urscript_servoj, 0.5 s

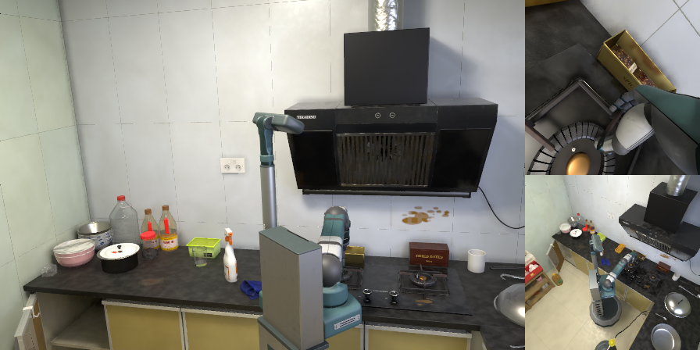R joints -45 70 50 45 -3, 538 492 40, -25 -28 -93, 63 68 -37, 56, tips 16 14 124, 21 85 125, 4 85 126. Torso joints 605. Base. Camera -842 -1141 1041, 49 84 -23, 86 -51 -5
servoj([-0.7795, 1.2235, 0.8642, 0.7911, -0.0439])
rq_move(106)
set_thumb([0.016, 0.014, 0.124])
set_index([0.021, 0.085, 0.125])
set_middle([0.004, 0.085, 0.126])
set_torso([0.605])
set_base([0.000, 0.000, 0.0000])

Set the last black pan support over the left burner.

servoj([-0.7794, 1.2275, 0.8485, 0.8096, -0.0441])
rq_move(68)
set_thumb([0.015, 0.005, 0.124])
set_index([0.021, 0.092, 0.125])
set_middle([0.004, 0.090, 0.125])
set_base([0.000, 0.000, -0.0001])
